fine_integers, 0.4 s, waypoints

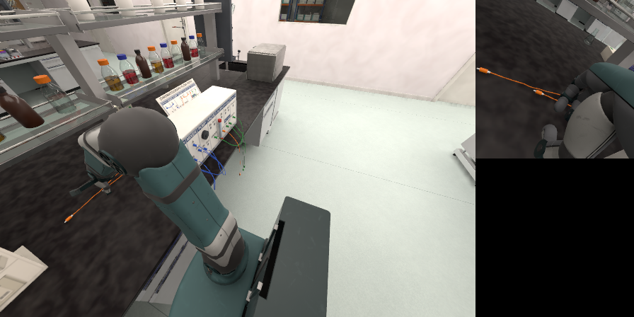R 605 -9 1019, 14 16 -98, 96 -28 9, 12, tips 17 28 107, 17 66 108, 6 43 74. Base. Head -66 46. Camera -28 99 1559, 29 -64 -72, -91 -41 0
60529,-854,101879,-24583,-18594,-3264,1172,1716,2792,10660,1736,6600,10765,648,4327,7428,0,0,0,-11494,7981

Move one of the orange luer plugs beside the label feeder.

72719,6432,94481,-22201,-22031,-1140,1219,1746,2716,10695,1728,6599,10767,647,4334,7446,0,0,0,-11465,7980
